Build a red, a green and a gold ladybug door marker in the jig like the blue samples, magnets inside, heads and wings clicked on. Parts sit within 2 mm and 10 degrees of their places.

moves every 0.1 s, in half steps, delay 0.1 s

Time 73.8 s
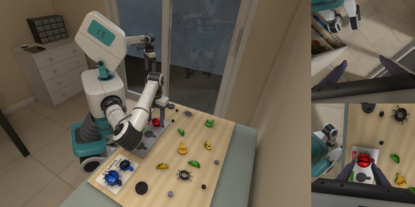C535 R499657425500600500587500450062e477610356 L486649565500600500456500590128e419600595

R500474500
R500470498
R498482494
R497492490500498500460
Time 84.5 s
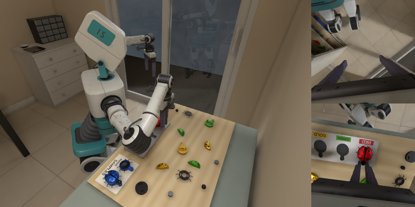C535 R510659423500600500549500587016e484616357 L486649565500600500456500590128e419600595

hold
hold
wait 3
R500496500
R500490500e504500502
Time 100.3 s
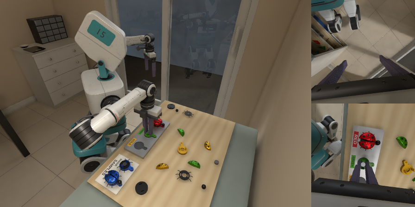C535 R490660409500600500587500451017e443604352 L486649565500600500456500590128e419600595

R500502500500500500510
hold
hold
hold
hold
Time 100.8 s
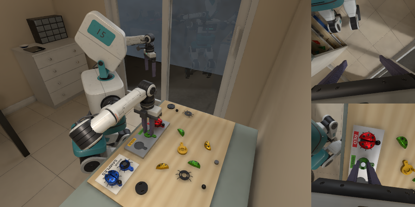C535 R490660409500600500587500451027e442604352 L486649565500600500456500590128e419600595

R500496500
R500492500
R500488500
R500482500
R500466500
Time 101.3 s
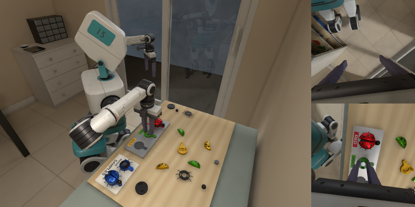C535 R490658409500600500587500451027e443604353 L486649565500600500456500590128e419600595

R504452494500502500500
R522452470500514500500
R543462441500528500536
R558476420500542500500
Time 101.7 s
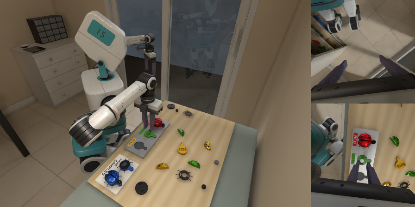C535 R494649405500600500584500445027e442601354 L486649565500600500456500590128e419600595

R565490411500552500500e491486507
R565498407498560500500
R563500408498562500500
R563500410498564500500
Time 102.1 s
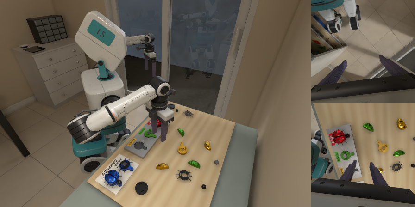C535 R507646386499600501556501417063e442598355 L486649565500600500456500590128e419600595

R565502411498564498500
R565506411496562498500
R565508411496558500500
R558516418498548500500
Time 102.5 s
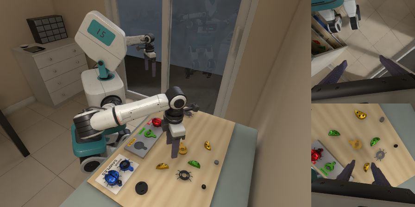C535 R521647366499600501512501401063e450595357 L486649565500600500456500590128e419600595

R549524431498536498500
R533530454498524498500
R520532473498516498500
R511526489
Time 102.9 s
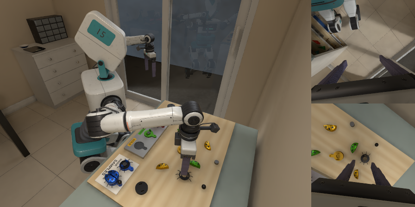C535 R529652354499600501488501401063e456597356 L486649565500600500456500590128e419600595

R504516496498502500500
hold
hold
hold
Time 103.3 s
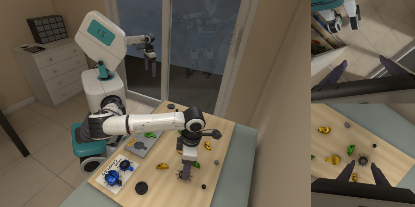C535 R530655353500600500486500401063e456597356 L486649565500600500456500590128e419600595

R500520500
R498538500
R498542500500502500500
R500532502500502498460
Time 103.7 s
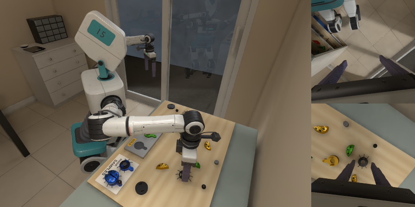C535 R530660353500600500485500401063e455599355 L486649565500600500456500590128e419600595

R500520502500500500460
R500510500500500500460
R500504498500500500500
R500500500500500500460
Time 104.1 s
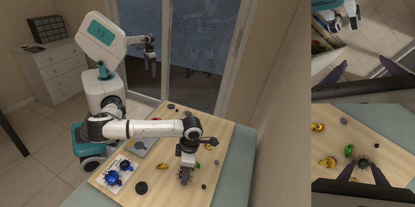C535 R530664353500600500485500401051e455600355 L486649565500600500456500590128e419600595

R500498500500500500460
R500498500500500500490
R500500500500500500490
R500500500500500500490
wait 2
R500474500500498500500
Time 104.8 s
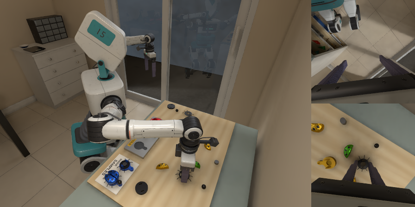C535 R530664353500600500485500401043e455600355 L486649565500600500456500590128e419600595

R498448504500496500500
R482432525500484500500
R466430548500468500500
R448446572500454500500
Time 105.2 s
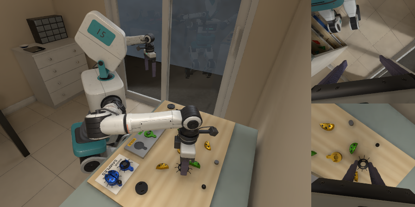C535 R527651358501600499498499400043e452596357 L486649565500600500456500590128e419600595

R435468589502444502500
R431486595502440502500
R433496595502436502500
R433502595502436502500
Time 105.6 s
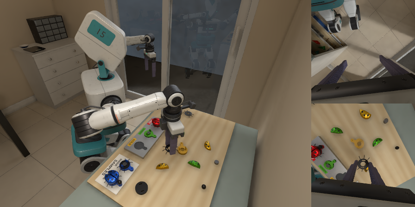C535 R512646378501600499541499409043e442597356 L486649565500600500456500590128e419600595

R433502595502436502500
R431504597502438502500
R432506599504442502500
R439514590504452502500
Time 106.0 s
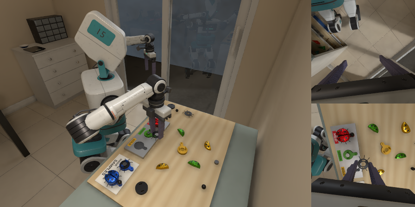C535 R498647399501600499577499437043e441600354 L486649565500600500456500590128e419600595

R448522574502466502500
R469530546502480502500
R489534519
R498526506504498500500
